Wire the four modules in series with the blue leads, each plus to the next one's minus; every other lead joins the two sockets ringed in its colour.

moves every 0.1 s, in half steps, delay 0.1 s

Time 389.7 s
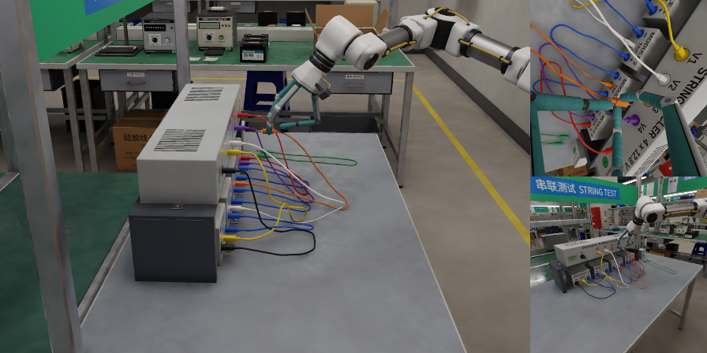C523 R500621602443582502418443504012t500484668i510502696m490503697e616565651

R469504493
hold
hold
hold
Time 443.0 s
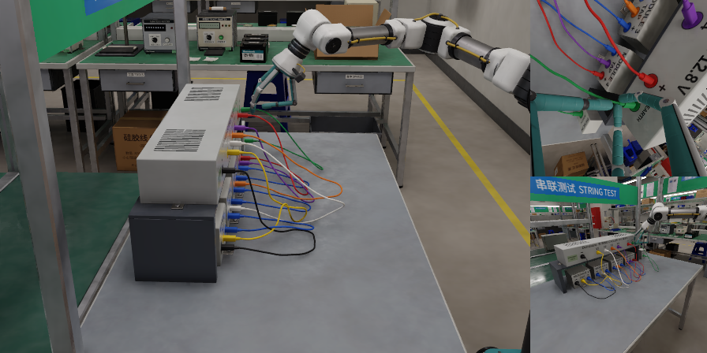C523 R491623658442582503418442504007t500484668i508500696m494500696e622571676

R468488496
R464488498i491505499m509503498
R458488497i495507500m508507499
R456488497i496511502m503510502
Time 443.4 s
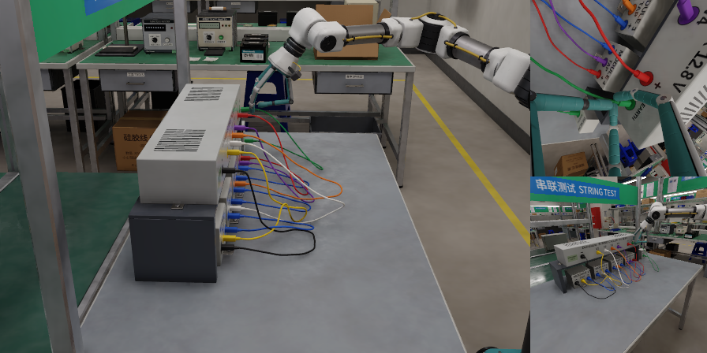C523 R488622658443582503418443504013t500484668i508491693m494492693e619570673

Ri492509500m507506500
R472488497
Rm507512501
hold
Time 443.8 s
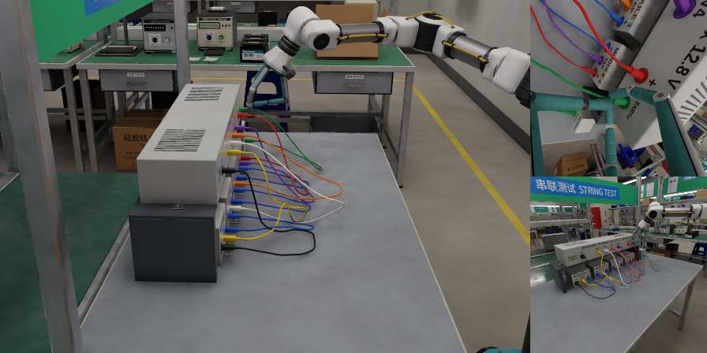C523 R485622658444583503418444504023t500484668i508482690m494483691e616570672

hold
R498494496
R513498495
R527502495
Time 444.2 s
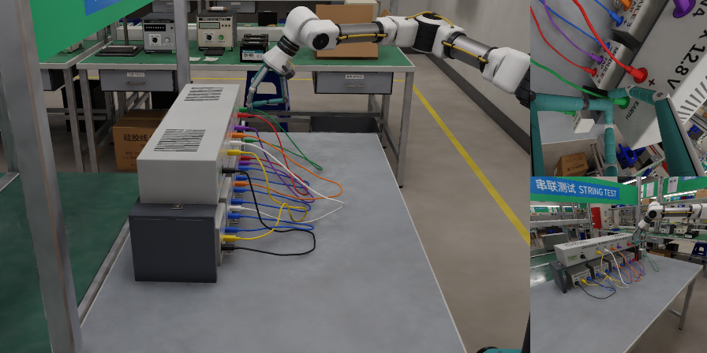C523 R485622658443582503418443504020t500484668i508484691m494485691e617570672

R535504494
R529502495
Ri491504498m509503498e519502510
Ri490498496m510498496
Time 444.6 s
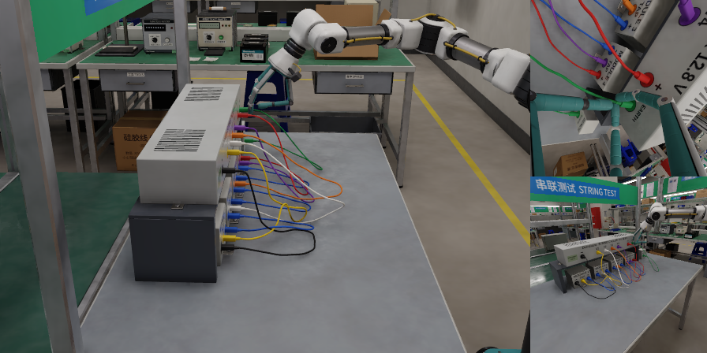C523 R489623657442582503418442503008t500484668i507498695m493498695e621572675

Rm509498497
Ri490498496m509500497
Ri491500497m509501497
Ri505503499m495503499
hold
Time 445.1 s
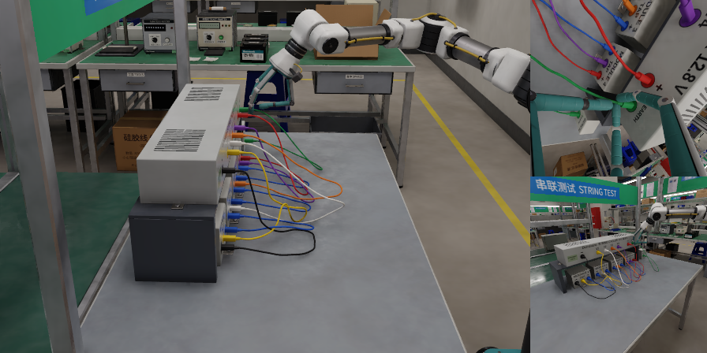C523 R489623657442582503418442503008t500484668i507498695m493499696e622571675

Ri506501498m494501498
Ri507504500m492504500
Ri507507503m493507503
Ri502507503m498506503
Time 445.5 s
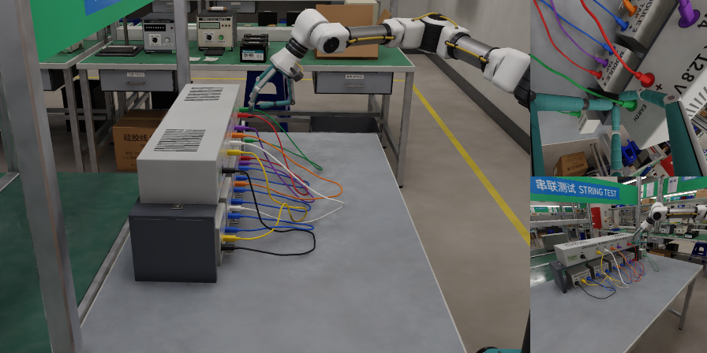C523 R490623657442582503419442504019t500484668i515502694m485503694e622571675

Ri499504502
Ri499503502m501502502
Ri500502502
Ri501502502m499502502
hold
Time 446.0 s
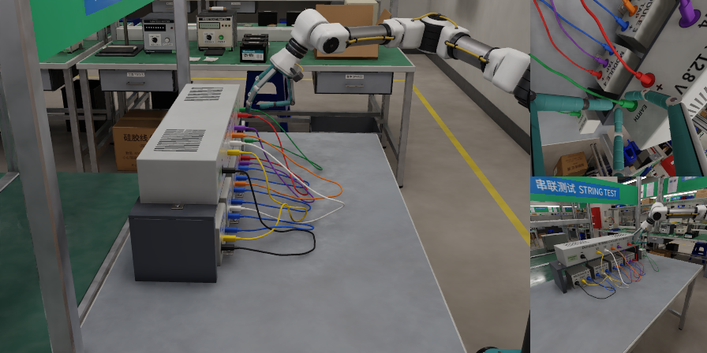C523 R490623657442582503418442503025t500484668i517510699m483510699e622571675

hold
R515478496t500481512i514508481m486508481
R529458495t500476527i518510495m482510495
R553428494t500485523i517510502m483510502
R577412493t500496513m492505509
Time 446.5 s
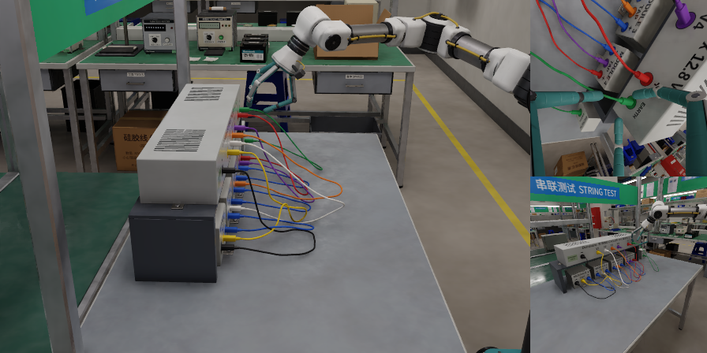C523 R493619657442582503418442504066t500461692i535520693m465520693e624570677

R597412481t500497505
R614426468e571498528
R622442451e573504528
R624456437e570510526
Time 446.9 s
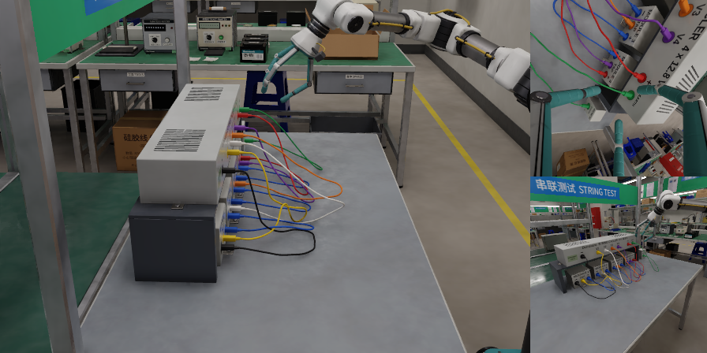C523 R511606652442581503419442503070t500458697i536521697m464521697e635570681

R625466427e566516523
R623472423e558514519
R624476421
R622476421
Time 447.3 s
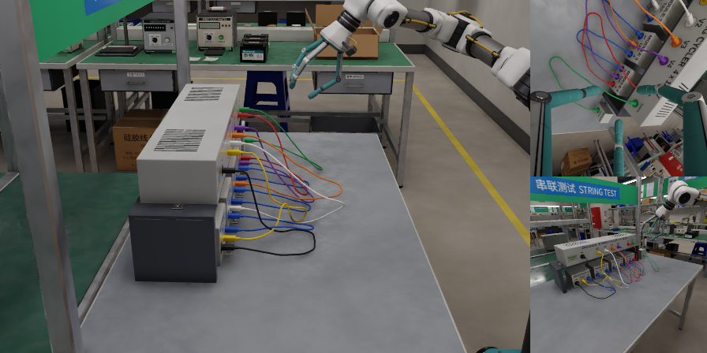C523 R527602642442581503419442503070t500458697i536521697m464521697e645572684

R611478428
R596482436
R574486450
R554488464
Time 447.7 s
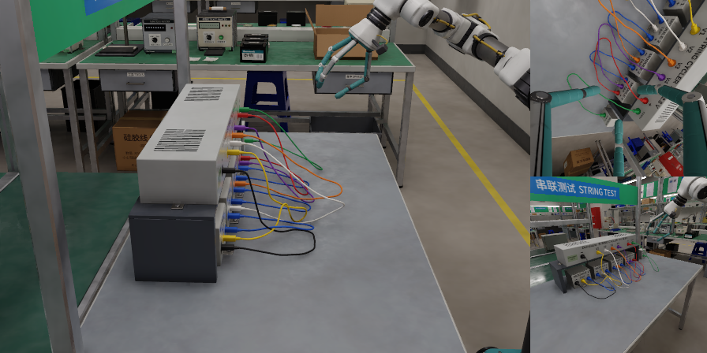C523 R544599632442581503419442503070t500458697i536521697m464521697e650573686

R535492478
hold
R509496493
hold
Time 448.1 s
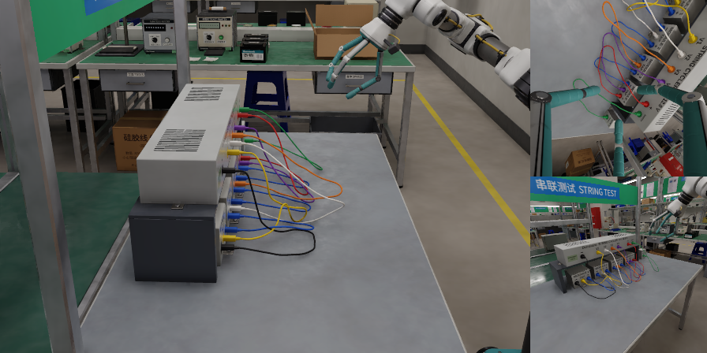C523 R547599630442582503418442503070t500458697i536521697m464521697e651573686

R502496496
hold
hold
hold
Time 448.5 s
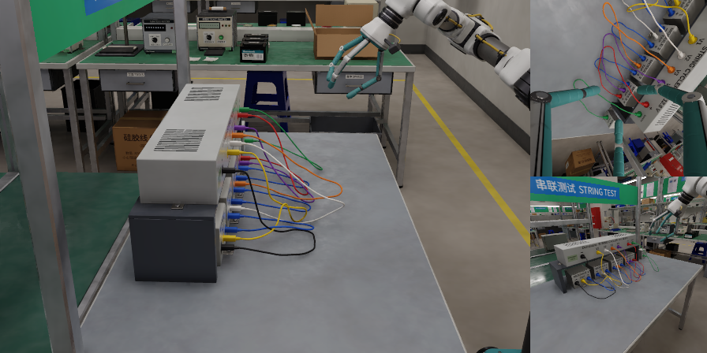C523 R547599630442582503418442503070t500458697i536521697m464521697e651573686

hold
hold
hold
hold
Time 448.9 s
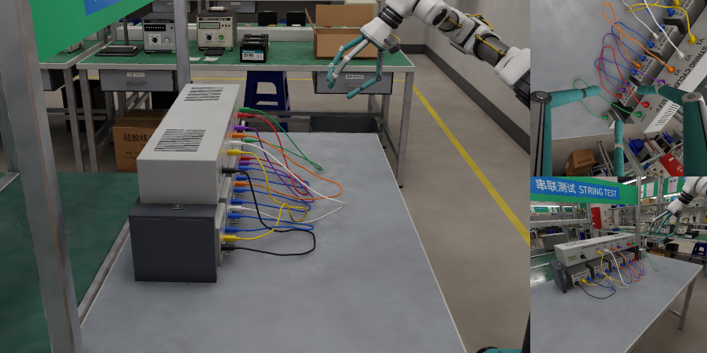C523 R547599630442582503418442503070t500458697i536521697m464521697e651573686

done
